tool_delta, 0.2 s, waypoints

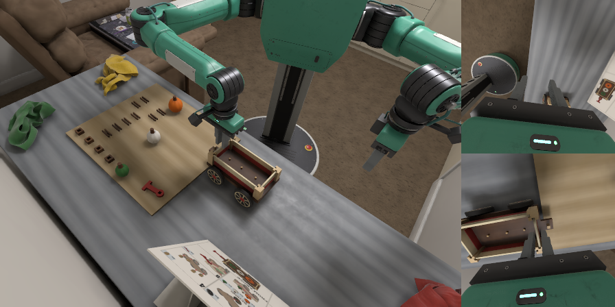R 12 611 538, 0 100 0, -75 0 66, 14. L 377 494 400, -2 100 0, -66 -1 -75, 46. Camera 724, 5 78 63, 100 -6 0

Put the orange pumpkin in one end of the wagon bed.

R490536487500500500518 L500499500
